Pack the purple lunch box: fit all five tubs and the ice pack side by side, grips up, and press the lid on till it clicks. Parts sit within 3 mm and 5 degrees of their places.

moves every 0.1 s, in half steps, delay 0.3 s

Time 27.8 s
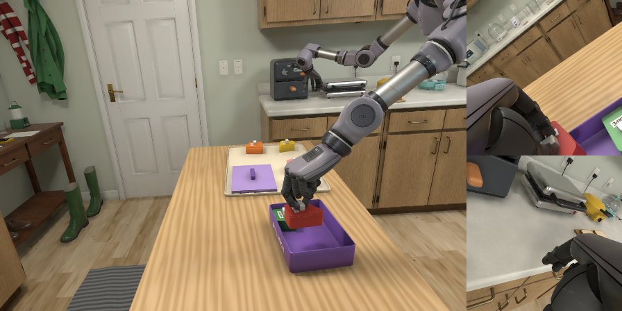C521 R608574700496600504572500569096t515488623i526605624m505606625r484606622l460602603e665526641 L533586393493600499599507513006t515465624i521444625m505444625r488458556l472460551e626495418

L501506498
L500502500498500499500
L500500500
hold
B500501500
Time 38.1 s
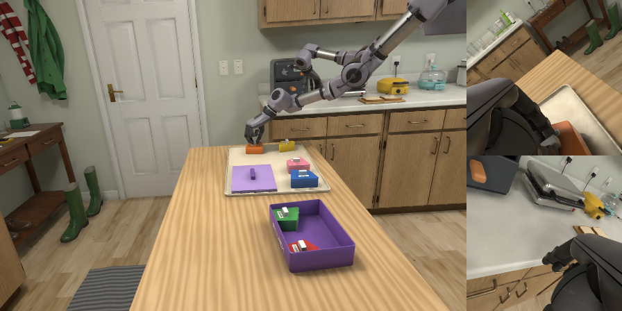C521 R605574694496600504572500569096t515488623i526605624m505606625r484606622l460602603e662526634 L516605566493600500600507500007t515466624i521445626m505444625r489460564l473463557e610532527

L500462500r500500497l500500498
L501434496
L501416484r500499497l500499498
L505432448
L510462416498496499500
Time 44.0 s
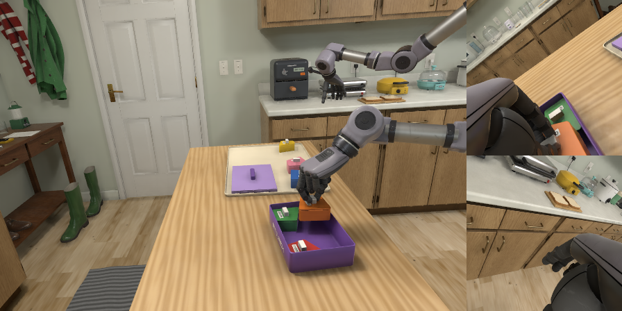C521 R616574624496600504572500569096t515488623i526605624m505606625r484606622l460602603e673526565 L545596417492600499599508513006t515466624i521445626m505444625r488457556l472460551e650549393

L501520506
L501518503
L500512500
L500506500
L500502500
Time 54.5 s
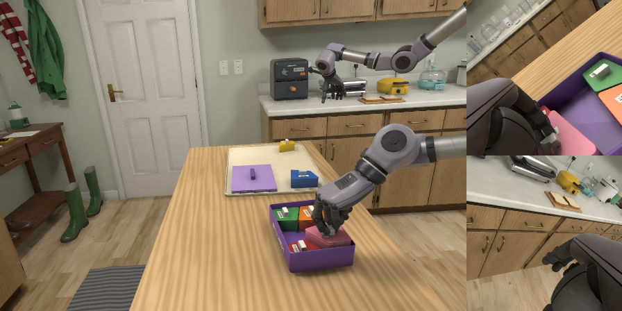C521 R616574624496600504572500569096t515488623i526605624m505606625r484606622l460602603e673526565 L548600388493600499599507507006t515464624i521443625m505443625r488457556l472460551e652534364

L501512498t502476490i499513494m500512494
L500506500
hold
hold
Lt501488496i499506498m500506497
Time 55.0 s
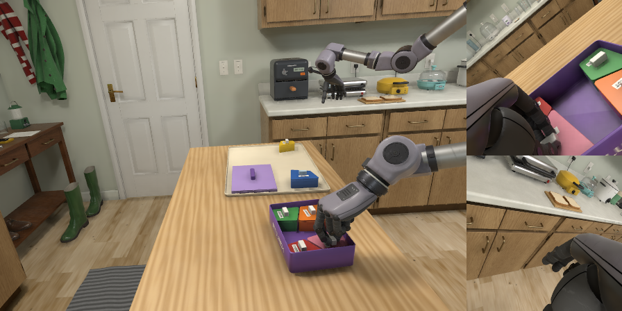C521 R616574624496600504572500569096t515488623i526605624m505606625r484606622l460602603e673526565 L549605387493600499599507507006t515464624i521443625m505443625r488457556l472460551e653536367

L498498499t501500500i500500501m500501500
Lt500501500i500499500m500499500
L500498500
Lt500500499i500499499m500499499
L500496500m500499500
L500484500t500504500i500495500m500495500
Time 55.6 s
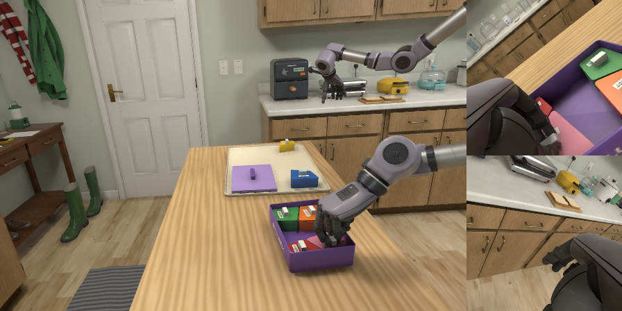C521 R616574624496600504572500569096t515488623i526605624m505606625r484606622l460602603e673526565 L549605387493600499599507507010t515466624i521442626m505442625r488457556l472460551e653536367

L501468503t500509500i501492500m500491500r500502505l500502504
L501452517497500508500t500511500i501489500m500489500r500501505l501503505
L501446534495502518500m500492500r500500506l501502506
L503460553497502527500t500503500r500501506l500501504
L504480567498502528500l500500503
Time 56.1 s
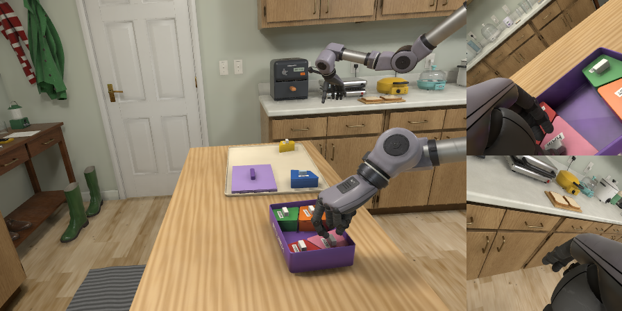C521 R616574624496600504572500569096t515488623i526605624m505606625r484606622l460602603e673526565 L549599388492600498599508507023t515473624i522435625m505435625r488459558l473461553e652534364

L501490585501504524500
L499494595504504519500r500500501
L497496599507504512500
L497498599507504504500
L496498596507504500500
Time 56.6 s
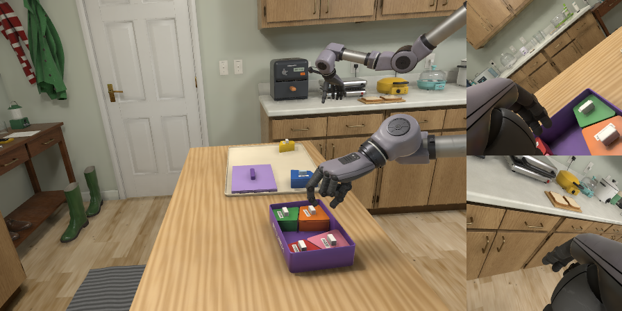C521 R616574624496600504572500569096t515488623i526605624m505606625r484606622l460602603e673526565 L548591406469595497595531505034t515478624i523429625m505429625r489460565l473462559e660542374

L498498597508504498500
L497498599508506498500
L495498598505504496500
L494498597502504487500
L492504595498504474500
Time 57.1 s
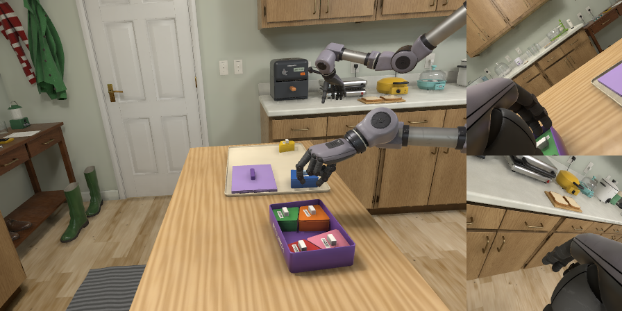C521 R616574624496600504572500569096t515488623i526605624m505606625r484606622l460602603e673526565 L547590433467594504594533504034t515478624i523429625m505429625r489460566l473462559e663552401

L491512585492502468500
L492522569489502469500
L497524541493502478500
L499522516497500491500
L501514503
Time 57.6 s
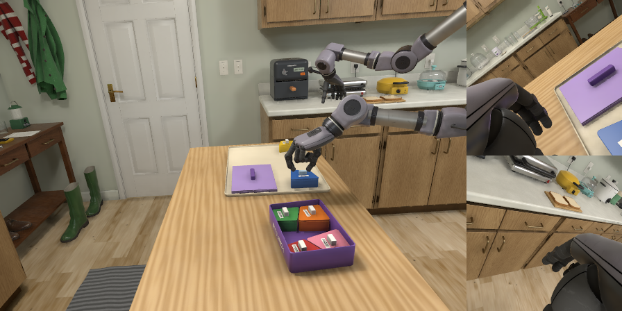C521 R616574624496600504572500569096t515488623i526605624m505606625r484606622l460602603e673526565 L546592459486599502599514500034t515478624i523429625m505429625r489460566l473462559e655553428

hold
hold
hold
B500499500
B502495500
B506488500
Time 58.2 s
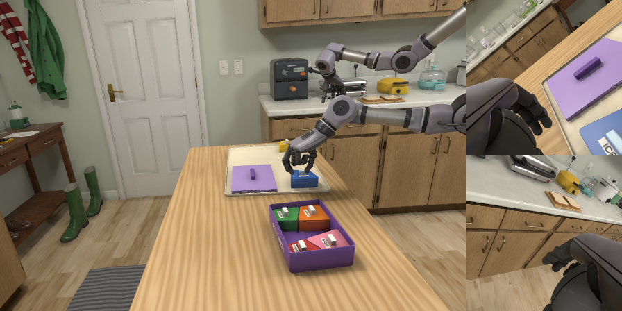C521 R616574624496600504572500569096t515488623i526605624m505606625r484606622l460602603e673526565 L546596462493600500600507500034t515478624i523429625m505429625r489460566l473462559e650551434

B509479500
B513471500
B516463500
B519457500
B522450500
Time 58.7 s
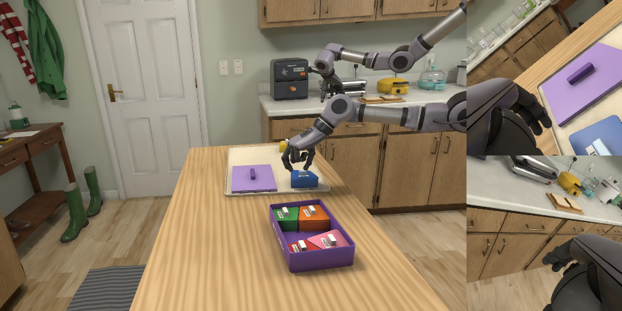C521 R616574631496600504572500569096t515488623i526605624m505606625r484606622l460602603e673526570 L546596469493600500600507500034t515478624i523429625m505429625r489460566l473462559e650551439

B524445499
B525442499
B526440500
B527438500
B528438500
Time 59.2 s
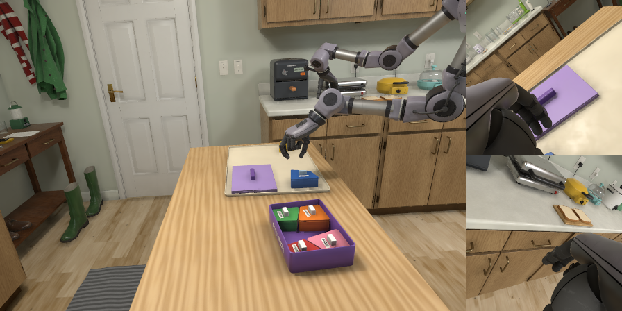C521 R619574660496600504573500569096t515488623i526605624m505606625r484606622l460602603e675526597 L548596498493600500600507500034t515478624i523429625m505429625r489460566l473462559e652551467

B527439500
B526441500
B523446499
B522449500
B520455500
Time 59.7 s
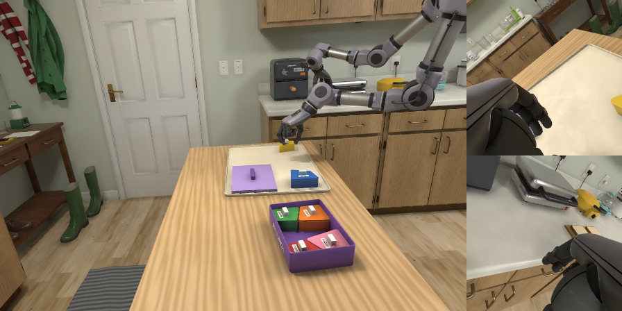C521 R621574698496600504572500569096t515488623i526605624m505606625r484606622l460602603e678526635 L551596536493600500600507500034t515478624i523429625m505429625r489460566l473462559e655551504

B516463500
B513470500
B510478500
B507486500
B503494500
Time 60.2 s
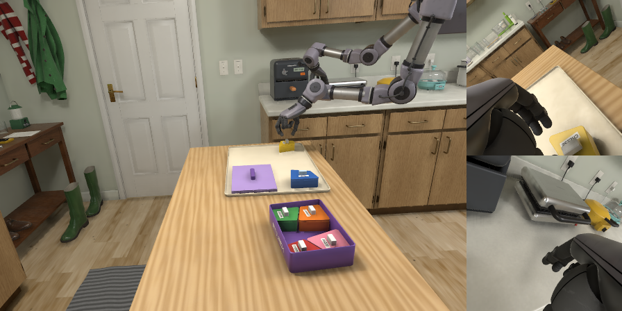C521 R623574725496600504573500569096t515488623i526605624m505606625r484606622l460602603e680526663 L553596563493600500600507500034t515478624i523429625m505429625r489460566l473462559e657551533

hold
hold
L498500492 B500500500
L497500486
L497500483
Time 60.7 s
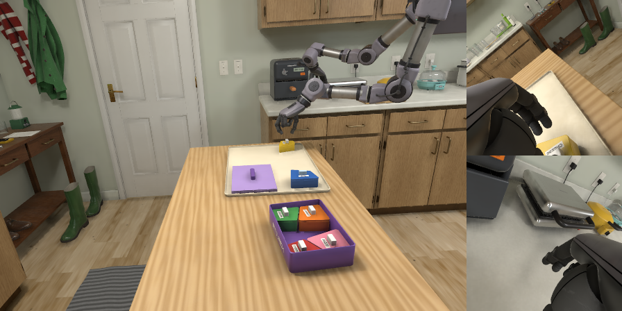C521 R624574730496600504573500569096t515488623i526605624m505606625r484606622l460602603e680526671 L553596568493600500600507500034t515478624i523429625m505429625r489460566l473462559e657551540

L497500486
hold
hold
L500500500
hold
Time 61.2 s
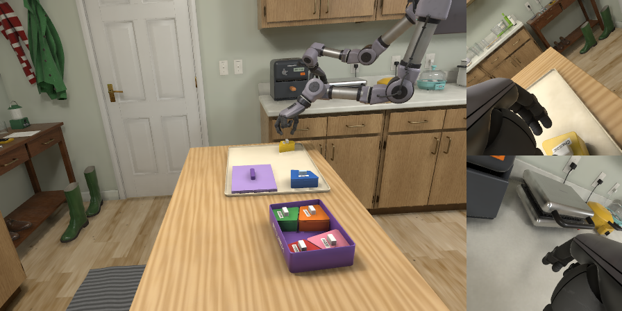C521 R624574730496600504573500569096t515488623i526605624m505606625r484606622l460602603e680526671 L552596565493600500600507500034t515478624i523429625m505429625r489460566l473462559e657552538

L500502500m500501500
L500512500t500496500i500503500m500505500
L500524500
L500530500i500503500m500505500
L500530500t500497500i500503500m500505500
L500524500t500497500i500503500m500505500
L500518500t500497500i500503500m500505500
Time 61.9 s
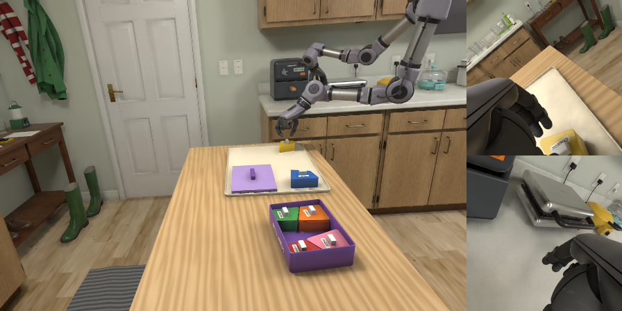C521 R624574730496600504573500569096t515488623i526605624m505606625r484606622l460602603e680526671 L552599565493600500600507500028t515475624i522431625m505433625r489460566l473462559e657552537

L500512500t500497500i500503500m500505500
Lt500497500i500503500m500505500
Lt500497500i500503500m500505500
Lt500496500i500503500m500505500
Lt500496500i500503500m500501500
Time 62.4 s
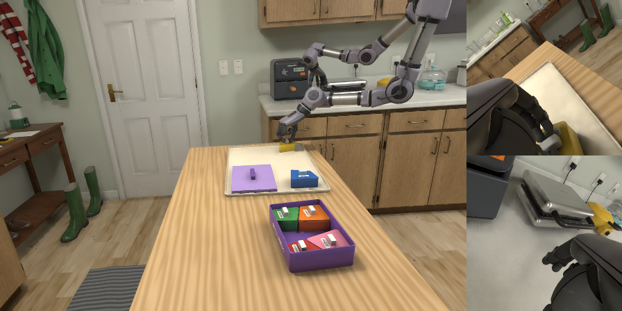C521 R624574730496600504573500569096t515488623i526605624m505606625r484606622l460602603e680526671 L552605565493600500600507500019t515471624i522435625m505439625r489460566l473462559e656552537

Lt500501500i500503500
L502502501i500503500m500499499
Li500503500
Li500504500
hold
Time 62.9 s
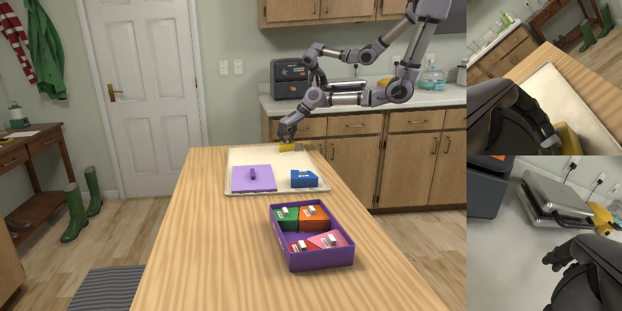C521 R624574730496600504573500569096t515488623i526605624m505606625r484606622l460602603e680526671 L552605565493600500600507500012t515468624i522440625m505443626r489460566l473462559e656552537

Li500504500
Lt500499500i500499500
Lt501490497i500503498m500504498r500500499l500500499
Lt502480494i499508497m500509496r500500497l500500497
Lt503476491i499512495m500511494
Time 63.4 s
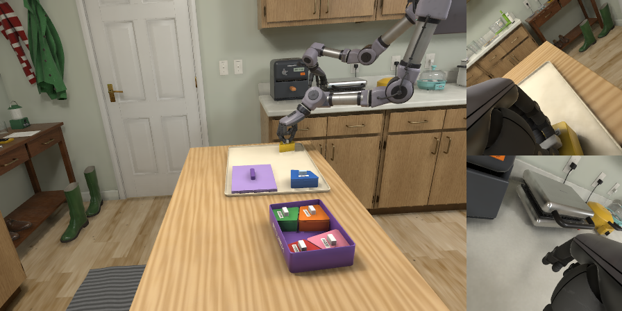C521 R624574730496600504573500569096t515488623i526605624m505606625r484606622l460602603e680526671 L552605565493600500600507500011t515469624i521444625m505443625r489460566l473462559e656552537

Lm500511495r500500497
Li499513495m500511495r500500497l500500498
L500496500l500500498
L500482500r500500497l500500498
L498462499l500499498
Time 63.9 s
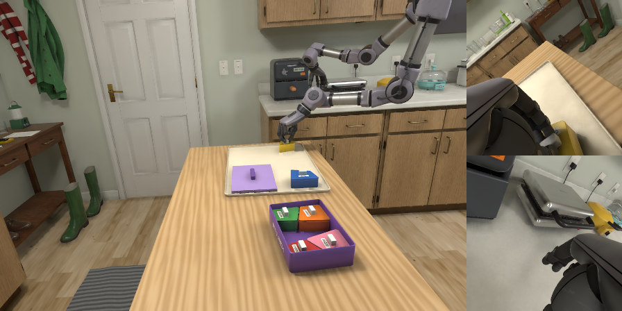C521 R624574730496600504573500569096t515488623i526605624m505606625r484606622l460602603e680526671 L553605565493600500600507500007t515466623i521444625m505444624r489460562l473462556e656552537

L497436493r500499497l500499498
L499420483
L501434448499498497500r500499498l500499498
L501464415499496497500
L500482399500496500500
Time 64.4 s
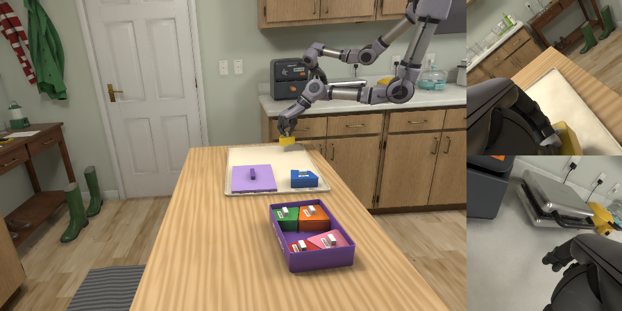C521 R624574730496600504573500569096t515488623i526605624m505606625r484606622l460602603e680526671 L552594564492600500600508500006t515466623i521444625m505445625r488459558l473461553e657552537

L501490397t502478492r500499499l500499499
L500494395500496500500
L500496395498496499500
L501496397498496499500
L501496400500496500500
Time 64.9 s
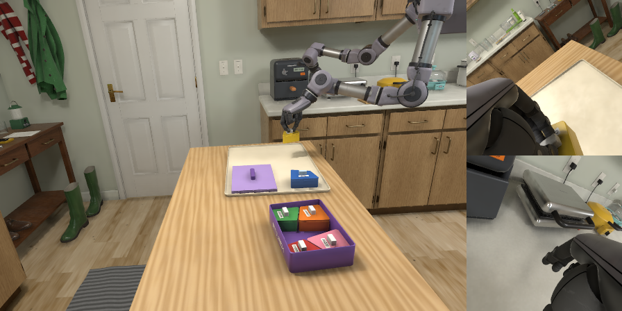C521 R624574730496600504573500569096t515488623i526605624m505606625r484606622l460602603e680526671 L553586540493600500600507502006t515466624i521444625m505445625r488458556l472460551e657552516

L501496397
L500494395500498500500
L501494397500496500500
L502498396500496500500
L502498396499496502500
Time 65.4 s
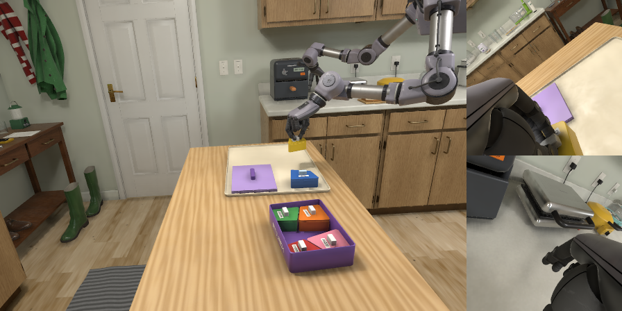C521 R624574730496600504573500569096t515488623i526605624m505606625r484606622l460602603e680526671 L554585512493600499600507505006t515466624i521444625m505445625r488458556l472460550e656541482

L500498395499496502500
L501500397500496500500
L500504402
L500512416500498500500
L501520433500496500500
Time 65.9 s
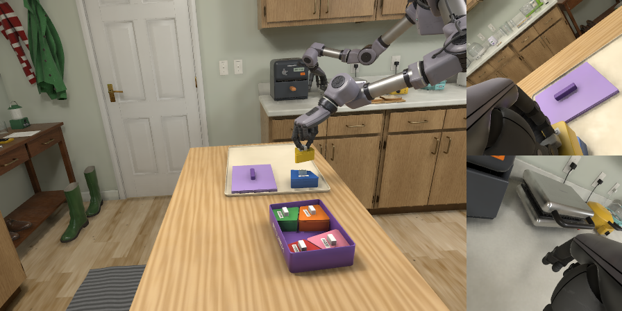C521 R624574730496600504573500569096t515488623i526605624m505606625r484606622l460602603e680526671 L554585483493600499599507509006t515466624i521444625m505445625r488458556l472460550e652513453

L501520462
L501516484
hold
hold
hold
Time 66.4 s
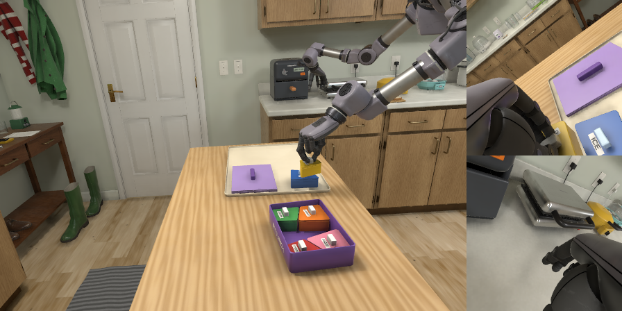C521 R624574730496600504573500569096t515488623i526605624m505606625r484606622l460602603e680526671 L555589465493600499599507511006t515466624i521444625m505445625r488458556l472460550e649499447

B499502500
B496511500
B492523500
B487535500
L499498497 B484545500
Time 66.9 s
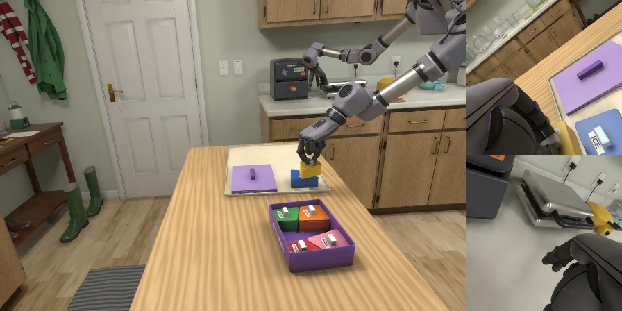C521 R624574730496600504573500569096t515488623i526605624m505606625r484606622l460602603e680526671 L555589465493600499599507512006t515466624i521444625m505445625r488458556l472460550e650501447

B481552500
B479557500
B479558500
B480557500
B481553500
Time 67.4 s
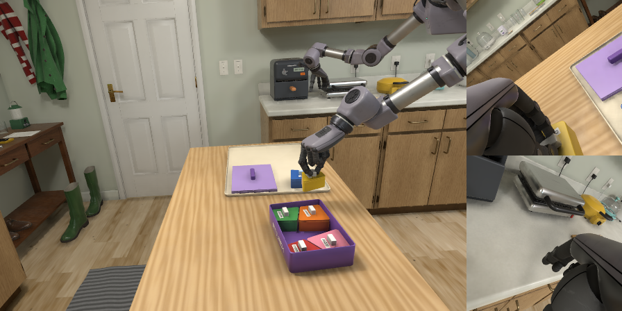C521 R620574705496600504573500569096t515488623i526605624m505606625r484606622l460602603e677526649 L551589440493600498599507512006t515466624i521444625m505445625r488458556l472460550e647501426

B483547500
B486538500
B490528500
B494517500
hold
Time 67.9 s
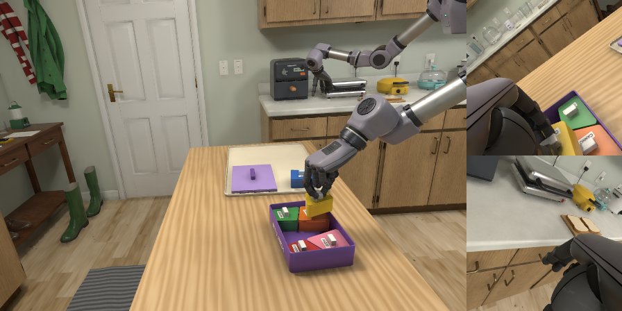C521 R616574674496600504573500569096t515488623i526605624m505606625r484606622l460602603e673526617 L547589409493600498599507511006t515466624i521444625m505445625r488458556l472460550e642501394

hold
L501508503502502501500 B500500500
L499516502502506501500
L500522500
L501528503
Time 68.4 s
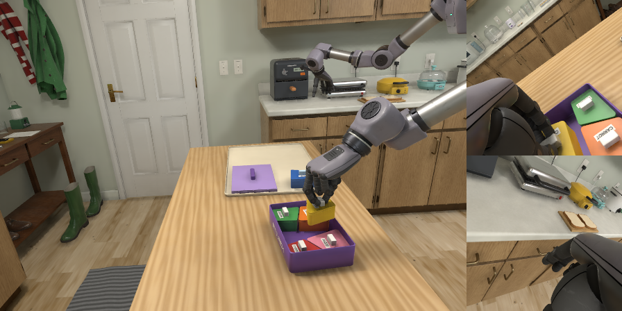C521 R615574668496600504573500569096t515488623i526605624m505606625r484606622l460602603e672526609 L546589403493600499599507511006t515466624i521444625m505445625r488458556l472460550e641501385

L500532500
L501534498
L503532502
L505530503
L504526501
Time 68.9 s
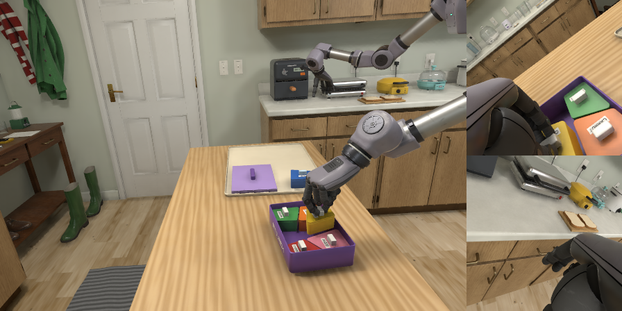C521 R615574668496600504573500569096t515488623i526605624m505606625r484606622l460602603e672526608 L546597403493600500599507509006t515466624i521444625m505445625r488458556l472460550e645512389

L504520501
L503516499
L500512500
L500506500
hold
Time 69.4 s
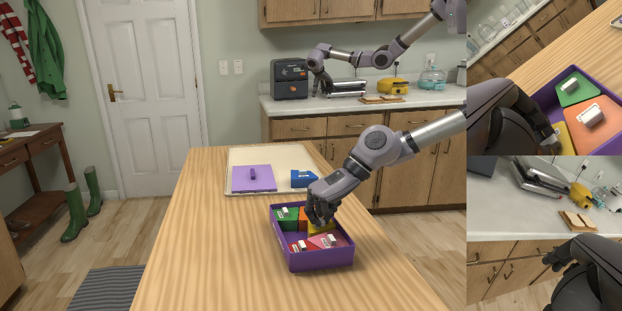C521 R615574668496600504573500569096t515488623i526605624m505606625r484606622l460602603e672526608 L547604403493600500599507509006t515466624i521444625m505445625r488458556l472460550e647521395

hold
Lt502483494i499510496m500508496
Lt501494499i500503499m500503499
L500500500t500501500i500499500m500499500
hold
Li500499500m500499500
L500498500t500501500
L501484498t500503500i500497500m500497500
L500466500t500507500i501492500m500491500r500501503l500501502
L501452510498496503500t500509500i501489500m500488500r500502506l500501504
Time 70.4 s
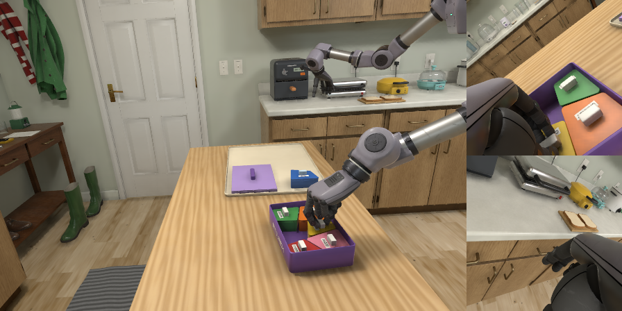C521 R615574668496600504573500569096t515488623i526605624m505606625r484606622l460602603e672526608 L547605403493600500599507509010t515468624i521442625m505443625r488458556l472460550e647522396

L503452521496490509500t500508500i501489500m500489500r500503506l500501505
L507464536493480517500t500504500r500501506l500501505
L507478550492472523500r500500504l500501504
L510488572497462529500r500500503l500501503
L509492585505456529500r500500502l500501502
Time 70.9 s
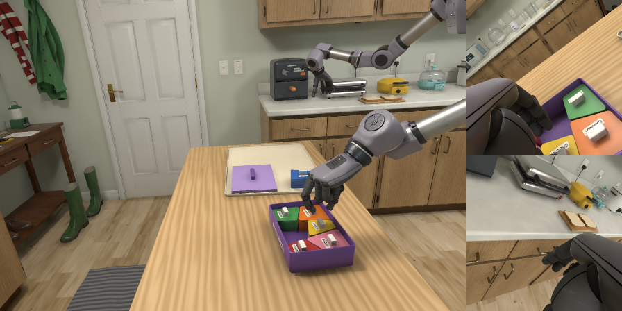C521 R615574668496600504573500569096t515488623i526605624m505606625r484606622l460602603e672526608 L547595406488599496598513514032t515477624i523430625m505430625r489460562l473461555e647514390

L508494596513450523500
L506496603521448516500l500500501
L506496603523448508500
L506498603526448505500
L508498604527448503500
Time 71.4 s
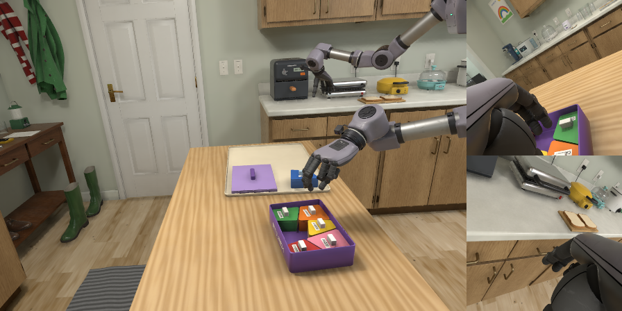C521 R615574668496600504573500569096t515488623i526605624m505606625r484606622l460602603e672526608 L549591427468594491579532552035t515478624i523428625m505428625r489460566l473463559e658536409

L508498604526448500500
L504498599523448494500
L503500598522448486500
L501504589514452476500
L501508582506456466500
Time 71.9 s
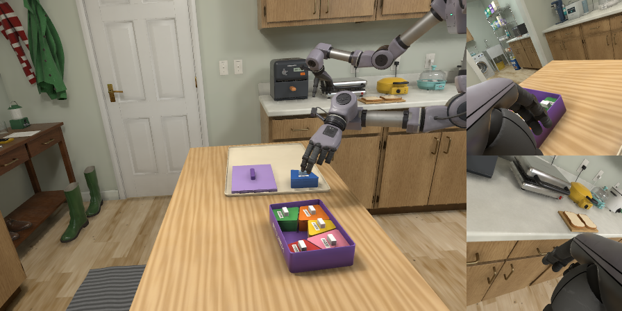C521 R615574668496600504573500569096t515488623i526605624m505606625r484606622l460602603e672526608 L551590455468595497542517589035t515478624i523428625m505428625r489460566l473462560e656552448

L498514568499464466500
L497522551494472470500
L500524526494484479500
L501520510498494489500
L501514503
